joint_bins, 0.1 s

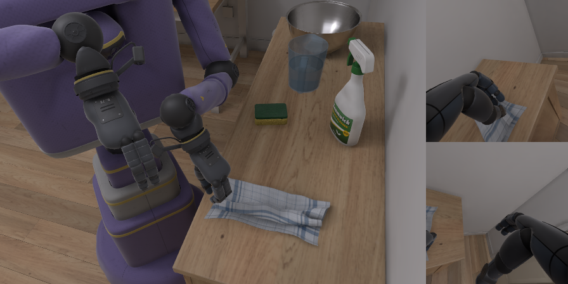R joints 101 14 -93 101 -121 86 -91, 504 -1 1094, 0 0 -100, 100 0 0, 83, tips 17 -11 104, 26 92 107, 7 92 107. L joints 26 12 -40 107 -7 -98 58, 471 129 878, -4 -1 -100, -94 -34 4, 7, tips 17 -29 106, 26 -51 107, 7 -51 107. Torso joints 389. Camera 913 -23 1492, -67 25 -70, 44 89 -9

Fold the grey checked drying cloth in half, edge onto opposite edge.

128 128 128 128 128 128 128 255 128 128 128 128 128 128 128 128 128 126 126 129 128 123 122 137 22 128 128 128 128 128 128 128 128 128 128
